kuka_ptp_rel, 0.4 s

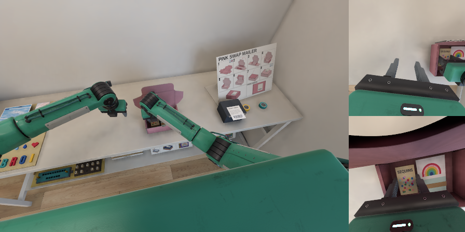R joints 32 1 -44 76 13 -91 42, 616 0 827, 20 -2 -98, 0 -100 2, 48. L joints 63 38 -82 99 55 -77 53, 614 167 930, 24 -1 -97, -17 -99 -4, 45. Torso joints 767. Base. Head -12 55. Camera 127 -14 1547, 56 -12 -82, -21 -98 0

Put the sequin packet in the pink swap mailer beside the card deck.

R: PTP_REL {A1 0.11, A2 -0.08, A3 -0.01, A4 -0.23, A5 0.00, A6 0.00, A7 -0.03}
R: GRIP(57.9)
